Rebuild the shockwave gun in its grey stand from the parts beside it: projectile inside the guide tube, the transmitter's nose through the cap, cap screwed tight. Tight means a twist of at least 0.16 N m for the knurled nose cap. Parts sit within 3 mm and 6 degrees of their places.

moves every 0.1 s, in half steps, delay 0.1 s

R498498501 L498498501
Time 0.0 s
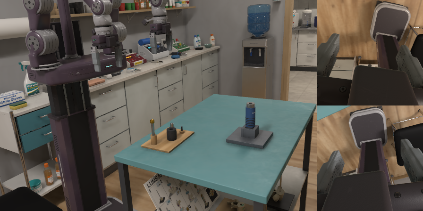C518 R445550542501600500430501429094e396447561 L499546609500600500430500429094e451443632

R498494501 L498494501
R498482501e500484500 L497482499e500484500
R497468499e502466499 L497466499e502466499
R497454499e500456500 L498454501e500456500
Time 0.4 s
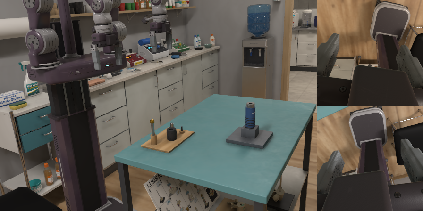C518 R446546542501600500430500429094e396443561 L499542609500600500430500429094e451439632

R497446502e492454503 L498446501e493456504
R498450501e495458503 L498450501e495458503
R498458501e500460500 L497458499e500460500
R497460499e500460500 L497460499e500460500
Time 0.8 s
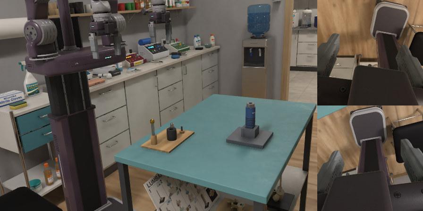C518 R445537543501600500430500429094e395436562 L499532610500600500430500429094e450432632

R497460499e500460500 L498458501e500460500
R498460501e502460499 L498460501e500460500
R498462501e502460499 L498462501e502460499
R498470501e506462498 L497470499e507462496
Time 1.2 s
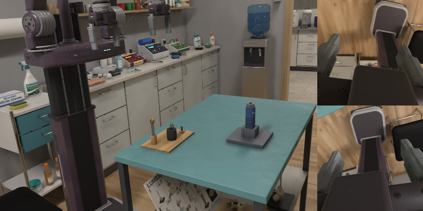C518 R446528542501600500430501429094e395427562 L499524609500600500430500429094e450424632

R497484499e508476497 L497484499e507474496
hold
hold
hold
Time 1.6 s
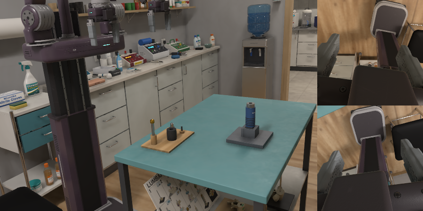C518 R445526542501600500430500429094e397422561 L499521609500600500430500429094e451418632

hold
hold
R498498501 B499501497
L498498501 B497504491
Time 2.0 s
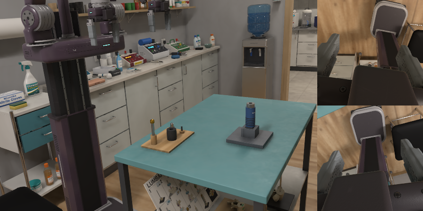C518 R445525542501600500430500429094e396422561 L499521609500600500430500429094e451418632

B495508483
B493512476
B490515468
B488519461
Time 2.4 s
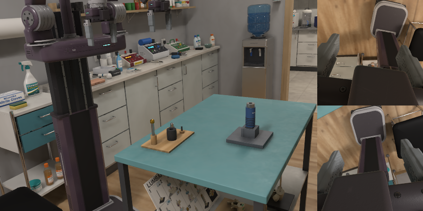C518 R442525544501600500426501433094e395422565 L499521607500600500426500433094e453418633

B486522454
B485525448
B483528443
B482531437
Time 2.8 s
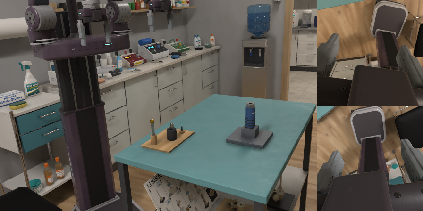C518 R434525549501600500417501445094e391422576 L500521604500600500417500445094e457418636

B481533432
B480535428
B478537424
B478538421
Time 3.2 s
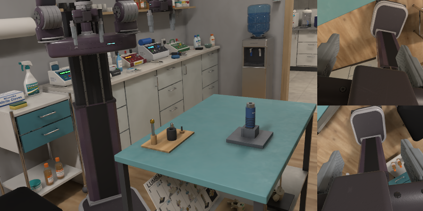C518 R425525559501600500407501463094e388422593 L500521599500600500407500463094e465418638

B478539419
B477540418
B476541417
B477540417
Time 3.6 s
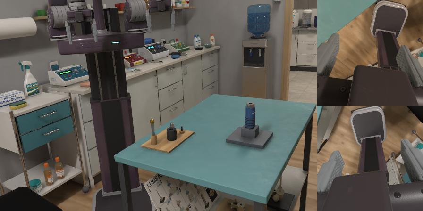C518 R416525573501600499401501487094e389422615 L499521593500600500401500487094e475418639

B477540418
B477540419
B478539421
B479537424
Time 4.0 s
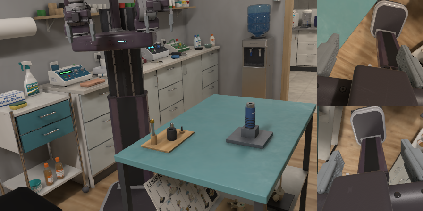C518 R411525590500600499401501515094e397422640 L496521586500600500401500515094e487418638

B479535427
B480533431
B482531436
B484528442
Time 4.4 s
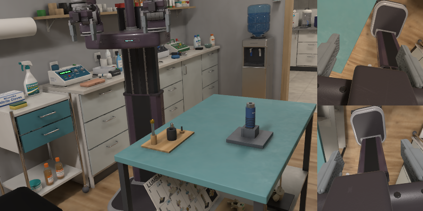C518 R410525602500600499406501533094e405422652 L493521582500600500406500533094e493418635

B485525448
B486522454
B488519460
B490516467
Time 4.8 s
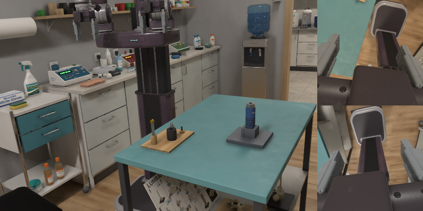C518 R411525611500600499412500547094e414422663 L491521579500600500412500547094e498418632

B492512475
B495508482
B497505490
hold
